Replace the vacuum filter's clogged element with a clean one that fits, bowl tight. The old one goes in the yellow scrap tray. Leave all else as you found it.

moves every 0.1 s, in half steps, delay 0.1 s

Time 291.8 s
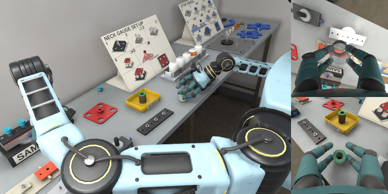C534 R529640462419558498497500600026t519479630i519521630m481523631r481477631e648623449 L428610366500600500466500406028t520522630i519478630m481476630r481525630e474575307

Rt500521490i500468483m500465482r500535482 Li506530486m506535481r506463480
Rt500514494i500478489m500472487r500528487 Li506530486m506535481r506463480
Rt500489505i500516506m500500501r500501501 Li506530486m506535481r506463480
R502498499 Li506530486m506535481r506463480
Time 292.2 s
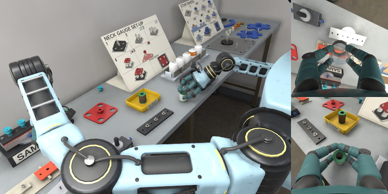C534 R529640462419558498497500600000t519492625i519502623m481521630r481478630e648623449 L428610366500600500466500406028t520522630i519478630m481476630r481525630e474575307

Ri500517507m500499501 Li506530486m506535481r506463480
Li506530486m506535481r506463480
Rm500497500r500503500 Li506530486m506535481r506463480
Rm500496500r500504500 Li506530486m506535481r506463480
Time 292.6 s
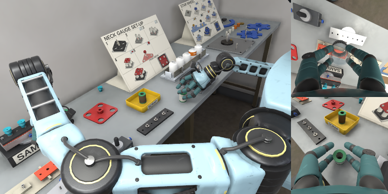C534 R529639462419558498497500600024t519479631i519520631m481523632r481477632e648623449 L428610366500600500466500406028t520522630i519478630m481476630r481525630e474575307

Li506530486m506535481r506463480
R502488499m500495499r500505499 Li506530486m506535481r506463480
R502468499m500495499e490498508 Li506530486m506535481r506463480
R502436499e484490516 Li506530486m506535481r506463480
R501404497m500494499r500505498e476482527 Li506530486m506535481r506463480
